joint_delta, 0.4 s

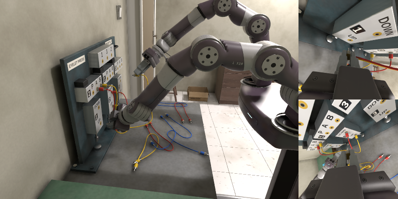R joints 6 17 31 81 -105 -31 134, 617 -141 300, 62 43 -66, -14 -77 -63, 12. L joints 0 54 17 70 106 31 -81, 689 82 146, 64 -49 -59, 0 -77 63, 12. Torso joints 681. Base. Camera 430 777 592, 13 -90 -42, -99 -14 0

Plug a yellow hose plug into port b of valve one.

R508661424342468440510488 L500497502502503501496488 B500500500
